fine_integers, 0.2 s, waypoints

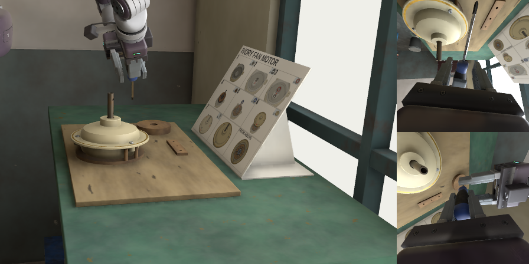R 423 41 1037, 16 67 -73, -14 74 65, 27. L 428 71 1015, 13 -73 -67, 98 1 18, 46. Base. Camera 199 -1208 1238, 29 92 -27, 96 -29 6
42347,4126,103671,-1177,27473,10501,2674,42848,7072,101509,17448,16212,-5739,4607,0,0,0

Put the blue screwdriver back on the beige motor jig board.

42335,4022,103710,-1246,27508,10315,0,42867,6729,101224,17511,16245,-5534,4607,86,-71,-6
